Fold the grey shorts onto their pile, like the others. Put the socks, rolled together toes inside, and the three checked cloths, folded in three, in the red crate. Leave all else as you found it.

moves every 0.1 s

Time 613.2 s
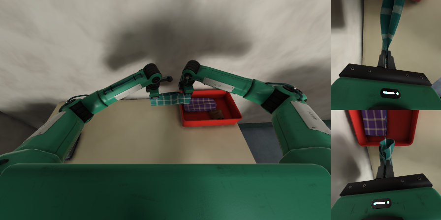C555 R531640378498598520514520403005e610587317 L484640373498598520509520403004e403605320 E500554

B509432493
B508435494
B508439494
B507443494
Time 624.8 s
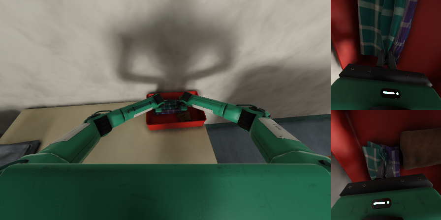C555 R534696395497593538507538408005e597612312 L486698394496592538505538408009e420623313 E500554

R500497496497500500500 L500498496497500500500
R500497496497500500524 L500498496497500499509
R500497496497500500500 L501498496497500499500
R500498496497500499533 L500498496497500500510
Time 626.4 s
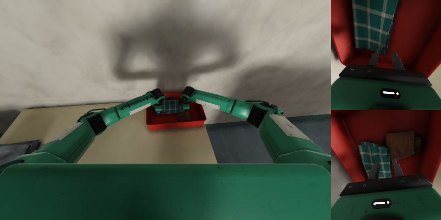C555 R535683383498597522507522403038e604606312 L487684381498597522506522403039e414621313 E500554

R501480493499500500500 L500478492499500500500
R501481493499500500500 L500479492499500500500
R500481493499500500500 L501478493498500500500
R500480493499500500500 L500478493
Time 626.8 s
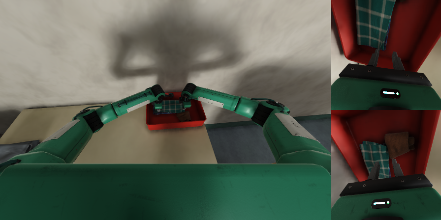C555 R536675380498598521507521403038e608603312 L487675378498598521506521402039e411618315 E500554

R500482494499500500500 L500481493
R500485495 L500484494
R500489496499500500500 L500488496
R500493497 L500492498
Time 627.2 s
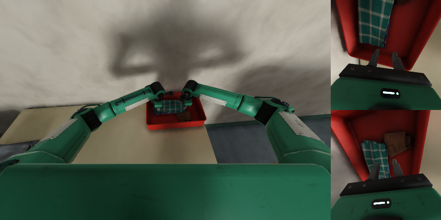C555 R536669379498598520507520402038e610600312 L488669377498598520506521402039e409616316 E500554

R500496499 L500496498499500500500
L500498499
hold
hold
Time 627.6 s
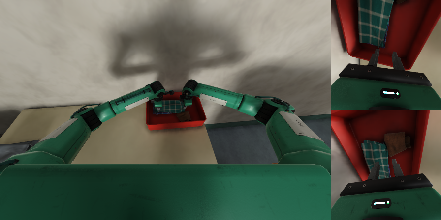C555 R536669379498598520507520402038e610600312 L488668376498598520506520402039e410615316 E500554

R500495498500500500504 L499495498500500499503
R501490498500500500515 L498489497500500499514
R502481498 L496481496
R503472497500499499514 L495473496501500500514
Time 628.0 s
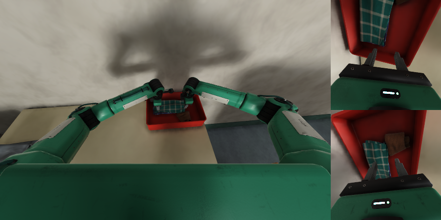C555 R536663378498598520508520402063e611598312 L487663375499598520506520402063e408614316 E500554

R503465497 L494466495
R504462497500499500515e507481504 L494462494500500500515
R505461497500499500500 L494460493
R505460497500498499514 L494460493500500501514
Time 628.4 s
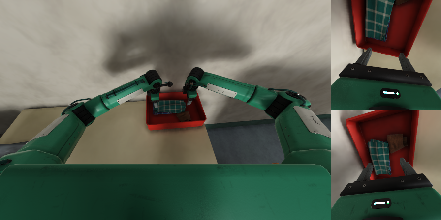C555 R538647377498598520510520402092e615591313 L484647373498598520506520402092e404609318 E500554

R505460496 L494460494
R505461496500499500511 L494461494499500500511
R504464497500499500500 L494464494
R503469498500499500503 L495470495500500500504e494480508
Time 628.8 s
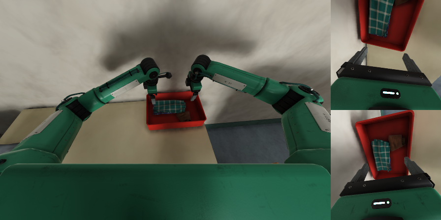C555 R540631376498598520512520403110e618584313 L482631371498598520506520402110e402603321 E500554

R502478498 L496478497e493478508
R501487498 L497486497e495483506
R500494498 L499494498e498491503
Le500497501
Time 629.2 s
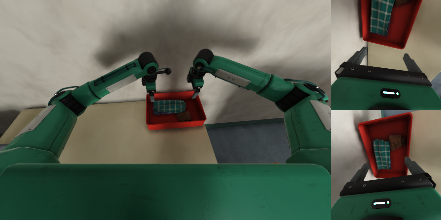C555 R541626376498598520512520403110e619581313 L481626371498598520506520402110e400596323 E500554

R500499499 L500499499
hold
hold
hold
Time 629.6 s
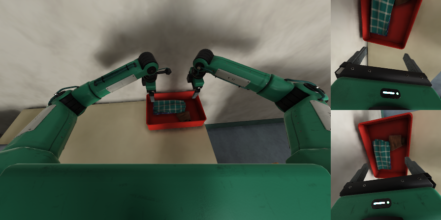C555 R541626376498598520512520403110e619581313 L481626371498598520506520402110e400596323 E500554

hold
hold
R499499499
